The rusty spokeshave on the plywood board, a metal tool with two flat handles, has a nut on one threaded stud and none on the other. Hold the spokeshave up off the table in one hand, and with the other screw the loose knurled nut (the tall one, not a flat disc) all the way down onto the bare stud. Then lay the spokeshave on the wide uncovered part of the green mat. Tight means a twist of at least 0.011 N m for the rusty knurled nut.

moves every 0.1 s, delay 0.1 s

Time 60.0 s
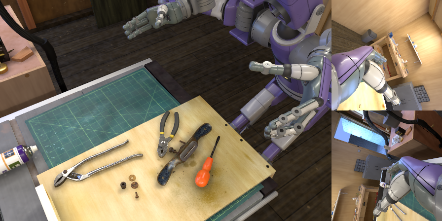C549 R482621437453495412419541541096t515488623i521606624m504606625r487607622e504647530 L541590338401502487487476596096t515512623i521394624m504394625r487393622e620642339

hold
R500497500 L500497500e493502501
R501490500e498501494 L501490501e482502503
R501483501e498499491 L501483501e475499507
R500478501e499493492 L501477500e473494509
R500472500500500501500e499488491 L501472500e472489511
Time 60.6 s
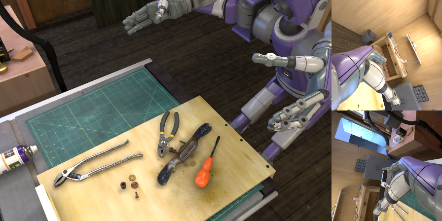C549 R483616437453495412419541541096t515488623i521606624m504606625r487607622e504646528 L542584339401502487487476596096t515512623i521394624m504394625r487393622e613642340

R500473500e499486492 L500474500e475487511
R500478500e500486495 L499479500e482488509
R500484500e501488497 L499483500e487490508
R500481499e501487496 L500481500e485489510
R500479499e501485495 L499479500e481488513
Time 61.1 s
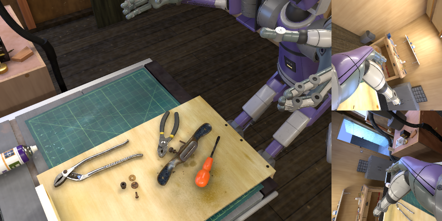C549 R483602437453495412418540541096t515488623i521606624m504606625r487607622e504638524 L542570339401502487487476596096t515512623i521394624m504394625r487393622e600634346

R499481500e502486497 L498482500e479490515
R499490500500500499500e503491500 L498490499e480497515
R499497499e501497499 L498497499e482502513
Re500501499 Le489503507
R500500500 L500500500
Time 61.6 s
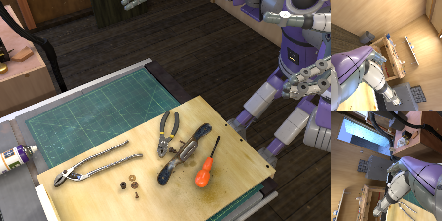C549 R482598437453496412419541541096t515488623i521606624m504606625r487607622e505634523 L541566338401502487487476596096t515512623i521394624m504394625r487393622e590632353

hold
hold
hold
Lr500504501
Li501500500m501500500r500524499
Li502500500m502500500r501558481
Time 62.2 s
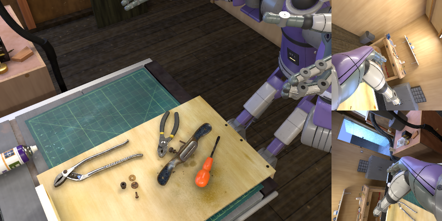C549 R482597437453495412419541541096t515488623i521606624m504606625r487607622e505634523 L541566338401502487487476596096t515512623i521394624m504394625r487396622e590632353

Li502500500r502558455
Lr503536450
hold
hold
Lr500500495
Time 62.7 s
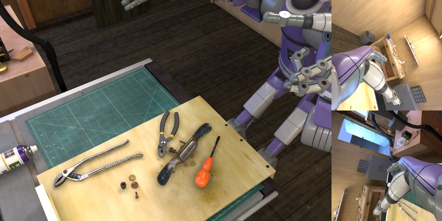C549 R482597437453495412419541541096t515488623i521606624m504606625r487607622e505634523 L541565338401502487487476596096t515512623i523394624m506394625r490461570e590632353

Lr500499497
Rr500497501
Ri501500500m501500500r500476499
Ri502500500m502500500r501442481
Ri502500500r502441455
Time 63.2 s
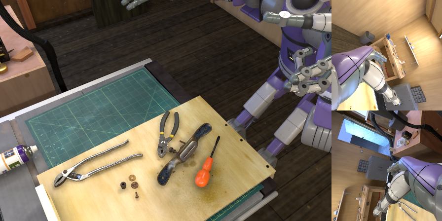C549 R482597437453495412419541541096t515488623i522605624m505606625r487575619e505634523 L541565338401502487487476596096t515512623i523394624m506394625r490460567e590632353

Rr503464450
hold
Rr501500487
Rr500500495
R500501498501499501500t500504501i500493501m500496500r500501497 L500502500499501500500t500496501i500507501m500504500
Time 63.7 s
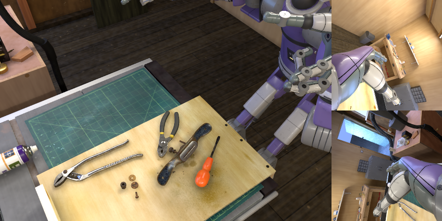C549 R482597437453495412419541541096t515488623i523606624m506606625r490540568e505634523 L541565338401502487487476596096t515512623i523394624m506394625r490460567e590632353

R499504492504497503500t500509501i500488501m500491500 L500507501495504499500t500491501i500512501m500509500
R498509484509494505500t500511501i501486501m500488500 L499515502490509497500t500489501i501514501m500512500
R497516472516490509500t500513500i501488500m500488500 L497527503482516494500t500487500i501512500m500512500
R496521462522486512500t500512500i500489500m500488500 L497536505476522493500t500488500i500511500m500512500
R496523456524484513500t500512500i500489500m500488500 L498540506473525493500t500488500i500511500m500512500
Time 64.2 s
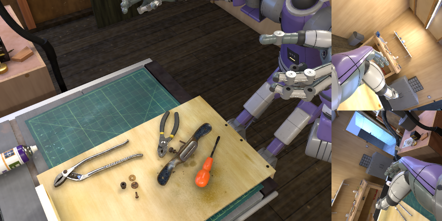C549 R482604425466510407409521536069t515504624i524586626m506590625r490541566e504635520 L540576341401509508508501600068t515496624i524414626m506410625r490460567e599647351

R496524455525483514500t500513500i500489500m500488500 L498541507472526493500t500488500i500504500m500512500
R496524455525483515500t500512500i500488500m500488500 L497540507472525492500t500495500i500505500m500505500
R496524455525483515500t500510500i500492500m501488500 L496540507472525492500t500497500m500505500
R496524454525483514500t500509500i500494500m501493500 L496540507472526492500i500501500m500501500
R496525452525483514500t500502500i500496500m500495500 L496541508472527492500t500490499i500504499m500506499r500500498
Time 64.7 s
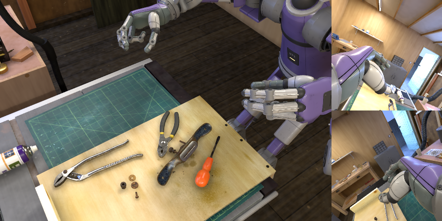C549 R481617404485543411401487510037t515520624i524571626m506573625r490541566e502634512 L539597346414534538549540577049t515486624i524422626m506421625r490460567e614662352

R497525452525483515500t500503500m500497500 L495541509472526492500t500498500i500501500m500501500r500500499e510505501
R498524452525483515500t500503499i500497499m500498499 L494541509472526492500e502501500
R498524451526483515500t499500500i500500499m500499500 L494541510471526492500r500500501
R498524452525483514500t500502500i500499500m500499500 L495540510472525492500
R498525451525483514500t501508499i499497500m500496499r500500498 L495540511472526492500
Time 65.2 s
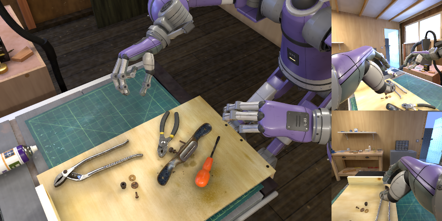C549 R480633376493580440414465463029t515524624i524568625m506569625r490541566e501626487 L537623351447572545583555511046t515484624i524423626m506423625r490460566e619663352

R498525452525483514500t501500500i500501500m500499500r500499500 L495540511472526492500
R499526452524484515500t500499500i500502500m500501500 L495541512472525492500
R498528454522485514500m500502501r500500501 L495544513473524493500
R496533462517488510500 L494547512477520494500
R494533472511493506500 L493544510484514496500
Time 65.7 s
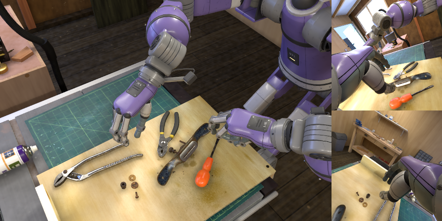C549 R479647355485595471436469430028t515526624i524568625m507568625r490540566e509621463 L536644356472593524582536455046t515484624i524423626m506423625r490460566e615660351

R495527483505497504500 L494533507492507498500
R497517492 L496519504498502499500
L498509502
hold
R500500500
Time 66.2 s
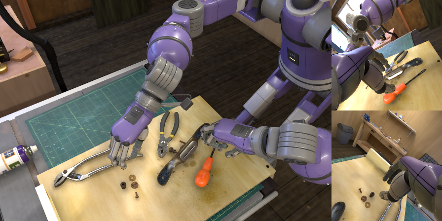C549 R477657349481596477441471425028t515525624i524568625m507568625r490540566e516624452 L534657359478596516578528444046t515484624i524423626m506423625r490460566e615664353

hold
R499502499
R498508497
R497518495
R495529492500500499500
R494534490
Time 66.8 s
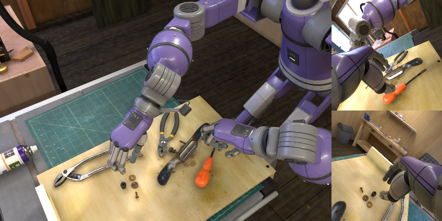C549 R476663347482596477441471425028t515525624i524568625m507568625r490540566e517626450 L534657359477596516578528444046t515484624i524423626m506423625r490460566e615664353

R495529491
R497517494
R498508498
hold
hold
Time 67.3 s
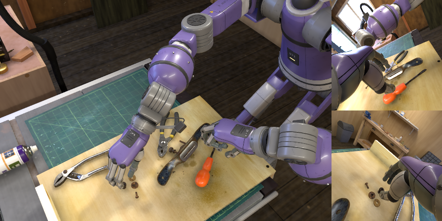C549 R474673344482596477440471425028t515525624i524568625m507568625r490540566e523631444 L534657359477596516578528444046t515484624i524423626m506423625r490460566e615664353

hold
R500503499
R500507499500499500500
R500511498
R499512499
R499509499
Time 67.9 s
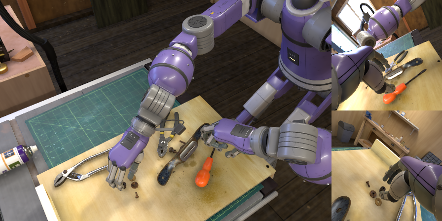C549 R474676344482596477441471425028t515525624i524568625m507568625r490540566e524633443 L534657359477596516578528444046t515484624i524423626m506423625r490460566e615664353

R499506499
R500503499
hold
L500500500
hold
Rt500502501i500498501m500497500
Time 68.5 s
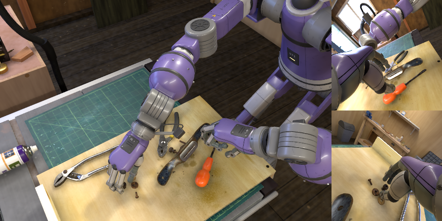C549 R474679343483596477441471425028t515526624i524568625m507568625r490540566e526634441 L534657359477596516578528444046t515484624i524423626m506423625r490460566e615664353

Rt500504501i500496501m500495500
Rt500504500i500495500m500494500
Rt500505500i500492500m500494500
Rt500505500i500493500m500494500
Ri500493500m500494500
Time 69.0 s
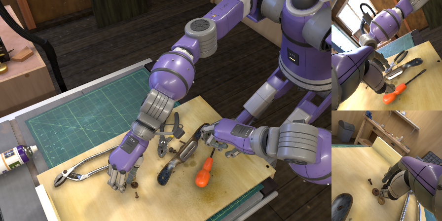C549 R473679343483596477441471425013t515532625i524560626m507560626r490540566e526634441 L534657359477596516578528444046t515484624i524423626m506423625r490460566e615664353

Rt500505500i500492500m500494500
Rt499500499i500493499m500500499
Rt500505498i499497498m500497498
Rt501511497i499497498m499494497r500500498
Rt501513497r500500497
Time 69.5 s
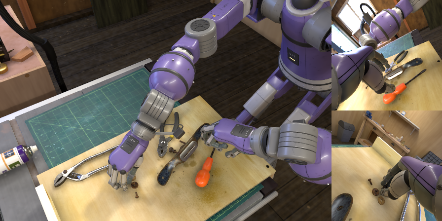C549 R473679343482596477441471425008t515533624i524554625m506558625r490540566e526634441 L534657359477596516578528444046t515484624i524423626m506423625r490460566e615664353

Rr500500497
Ri499496498r500500497
Rt500510497m500493497r500500497
Rr500500497
hold
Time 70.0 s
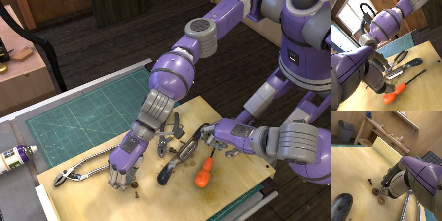C549 R473679343482596477441471425007t516535624i524554625m506558626r490540561e526634441 L534657359477596516578528444046t515484624i524423626m506423625r490460566e615664353

R500498500r500501497
R501495501
R501490502
R501484504r500501498
R504476506500501499500 L497501502
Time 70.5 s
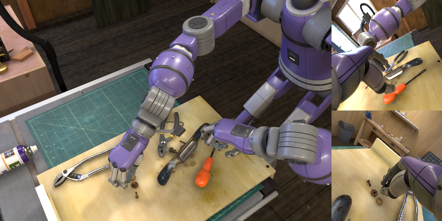C549 R474675344482596477441471425007t516535624i524554625m506558626r490542557e523632444 L534657359477596516578528444046t515484624i524423626m506423625r490460566e615664353

R505470512498502497500 L494502504
R506465525494504492500 L490503506500501500500
R508464538491506486500t500512496i499496499m500492497r500501500 L486504509
R509466547488508482500t500514495i499495498m500491496 L484505511499501500500
R511469551485510479500 L483505511
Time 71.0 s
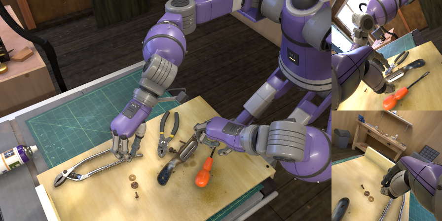C549 R477659356494595468432473432007t516535624i524554625m506558626r490543556e511627460 L529659362478596517578528444046t515484624i524423626m506423625r490460566e612664354

R516471552484511477500 L483505510500501500500
R522472551484511476500 L483506511500502500500
R530474545483511476500 L483507511
R537475540483511475500 L484509511500501501500
R542477534484511476500 L487511509
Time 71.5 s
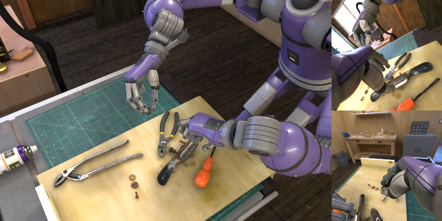C549 R490643381520577440411489455006t516535624i524554625m507558626r490543556e501630492 L519662367478596517576527442046t515484624i524423626m506423625r490460566e605664357

R546477530484511476500 L490514507
R548478527484510477500 L493512504500500500500
R545480524485509478500 L496508503
R533486518489507484500 L499504501
R523491512492505489500 L500502500
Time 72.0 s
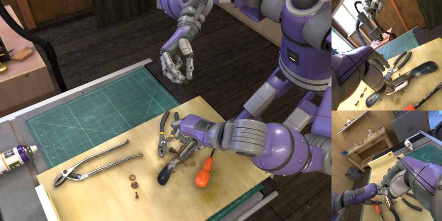C549 R513630396532546417405516472006t516535624i524554625m507558626r490543556e501635508 L515667370478596517576528441046t515484624i524423626m506423625r490460566e602667360

R511495505496502494500
R503499501t500512496i499497499
Rt499510497i499498500m499492497
hold
Ri499497499 L500501500
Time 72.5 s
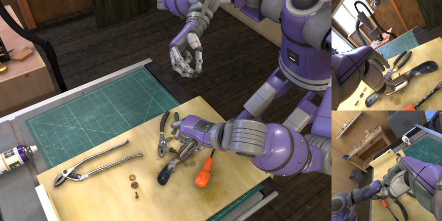C549 R517628398532540414406522475007t516535624i524555626m507558626r490543556e502636509 L515668370478596517576528441046t515484624i524423626m506423625r490460566e602667360

L501504500
L502509499
L502515499500501500500
L501520499
L500519500
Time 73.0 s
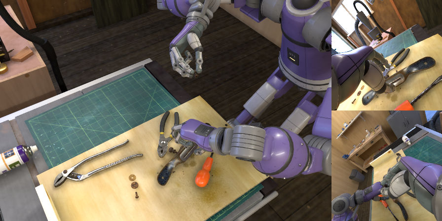C549 R517628398533540414406522474007t516534624i524554625m506558626r490543556e502636509 L516674370478596517575528440046t515484624i524423626m506423625r490460566e605670361

L500515500
L500510500
L500506500
L500503500
R500500500
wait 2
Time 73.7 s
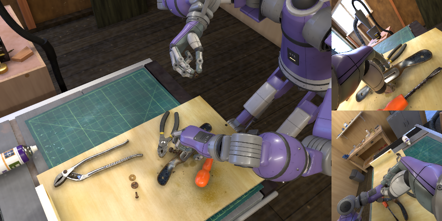C549 R518628398533540414406522474007t516534624i524554625m506558626r490543556e502636509 L516678370478596517575528440045t515483624i524423626m506423625r490460566e606671362

Lt500495500i500506500m500505500
hold
Li500506500m500505500
Lt500496500i500501500m501500500
L500502500t500496500
Lm500499500
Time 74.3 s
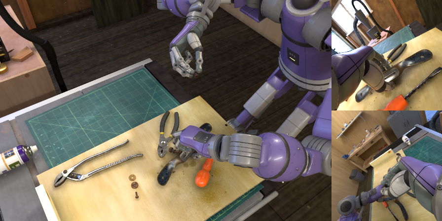C549 R518628398533540414406522474007t516534624i524554625m506558626r490543556e502636509 L516678370478596517575528440035t515478624i524427626m506427625r490460566e606671362

Lt500496500
Lt500496500
Lt500499500
Lt500492498i499507499m500505499r500500499
Lt501482495i499512497m500511497r500500497
Lt502473491i498516496m500514495
Lr500500497
Lt503473490m499513496r500500497
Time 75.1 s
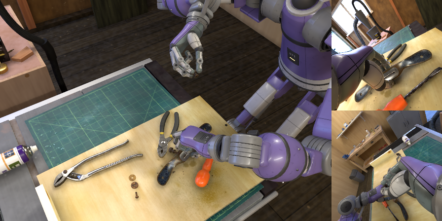C549 R518628398533540414406522474007t516534624i524554625m506558626r490543556e502636509 L516678370478596517575528440027t515472624i524430625m506430624r490460563e606672362

Li498514496
Lr500500497
Rm500492496 Lt504475491
L499502500i499513497r500499497
L499501500
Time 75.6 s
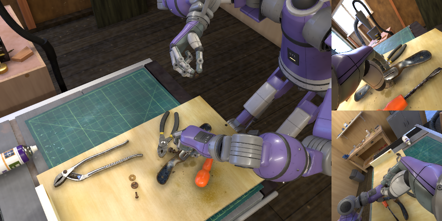C549 R518628398533540414406522474007t516534624i524554625m507558626r490543556e502636509 L516678370477596518575529440025t515471624i523432624m506429624r490459559e606672362

L500496499
L500490499r500499498
L500481499t503479492i498511497m500512496
L501471499t503478492i498512497m500513495r500499499
L505463497501501503500t503477492i498513497m500514495r500499499
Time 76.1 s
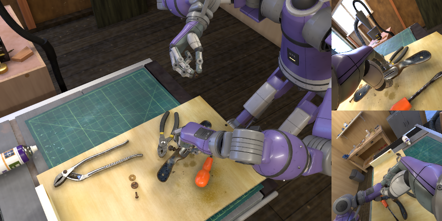C549 R518628398533540414406522474007t516534624i524554625m507558626r490543556e502636509 L516673370478596517575528440025t515470623i524431625m506429625r490458556e605670361

L512458495503503510500
R501501499 L519459493505505516500
R504502496 L525467493507507520500e517512501
R506503492 L527473492508508523500
R509505487499501500500 L527478492508508524500
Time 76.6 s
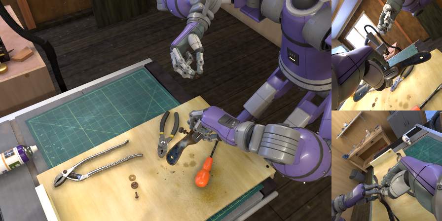C549 R519629396533540414406522474007t516534624i524554625m507558626r490543556e502637507 L526651367453584529557553438024t515470623i524431625m506429626r490457555e610670359

R512507484 L527480492508508524500
R514509483 L525483493508507523500
R514508482 L521485494507506520500
R513508483499501500500 L514490496505505514500
R510507486 L508494497503503508500
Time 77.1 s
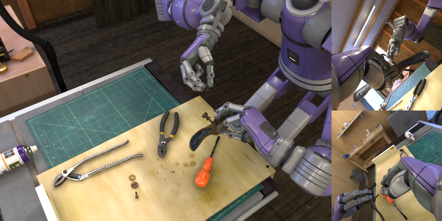C549 R526633387531538413406521475007t516534624i524554625m507558626r490543556e502640495 L537641364430557544525576440024t516470623i524432625m506429626r490457555e615678364

R507505490
R504502494
R502501498
hold
hold
R500500500
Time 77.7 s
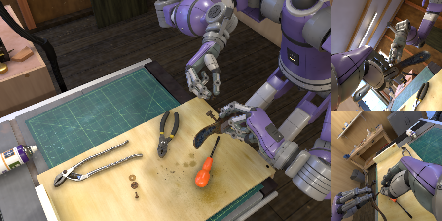C549 R528634384531538413405521476007t516534624i524554625m507558626r490543556e503642491 L537641364429555545522578441024t516470623i524432625m506429626r490457555e615678364

R500501499501499499500
R500501496502496499500
R500502493504491500500
R500504489506486500500
R500504489506485499500
R500502491505487499500t499512496m499491495
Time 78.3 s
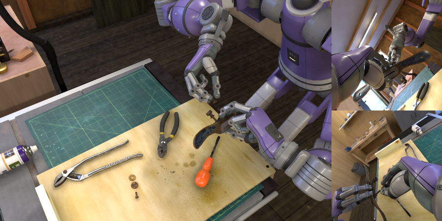C549 R529636381544544422410524463007t516534624i524554625m507558626r490543556e502639491 L537641364429555545522578441024t516470623i524432625m506429626r490457555e615678364

R500501494503492499500t499513495
hold
Rt499513496 Lt501477492m500514494
hold
hold
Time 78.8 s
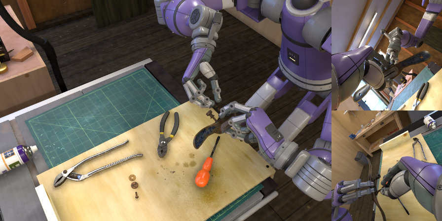C549 R529637379552546428415527455007t516534624i524554625m507557625r490543556e502638490 L537641364429555545522578441024t515470623i524432625m506429626r490457555e615678364

R500501500498499499500
R500502499497498498500
R501503498497499497500
R502503497497499498500
R503502497498499499500
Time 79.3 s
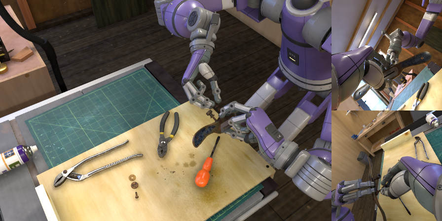C549 R529637379554542428416528453007t516534624i524554625m507557625r490543556e502640491 L537641364429555545522578441024t514470623i524432625m506429626r490457555e615678364

R502501498
hold
R501500499t499515495
Ri499497499m499491496 Lt504477492
hold
